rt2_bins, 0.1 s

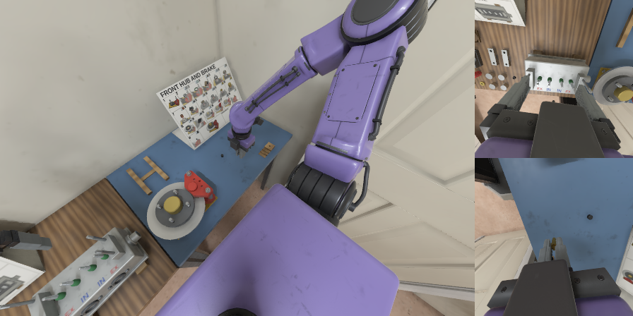R 360 -339 114, 0 0 -100, 100 7 0, 11. L 448 286 244, 0 0 -100, 0 -100 0, 94. Base. Head -46 56. Camera 99 -51 660, 39 -40 -83, -72 -70 0

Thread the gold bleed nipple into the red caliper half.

0 130 141 130 128 128 162 236 128 128 128 128 128 128 0 128 128 128 128 128
